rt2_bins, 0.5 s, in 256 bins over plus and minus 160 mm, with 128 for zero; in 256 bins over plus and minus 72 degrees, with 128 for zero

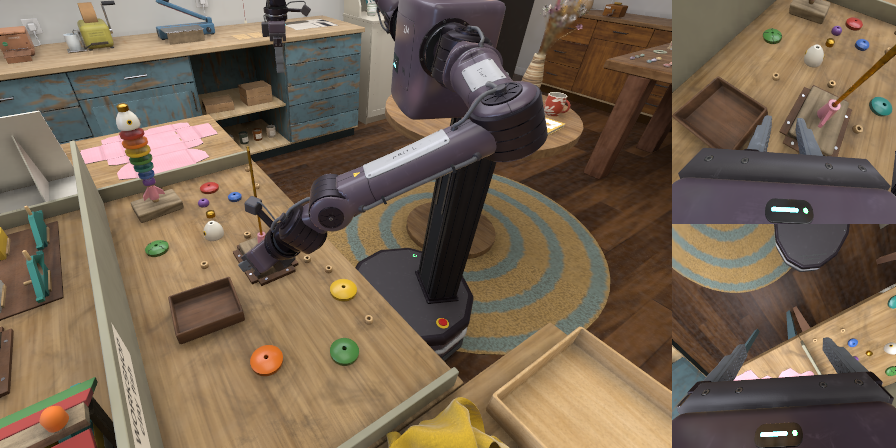R 461 -220 308, 1 -1 -100, -1 100 -1, 110. L 541 423 79, 54 -46 -71, -64 -77 1, 34. Camera 433 1017 626, -10 -78 -61, -99 12 0

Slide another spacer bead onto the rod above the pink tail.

0 128 128 128 128 128 128 0 205 86 108 128 128 127 175
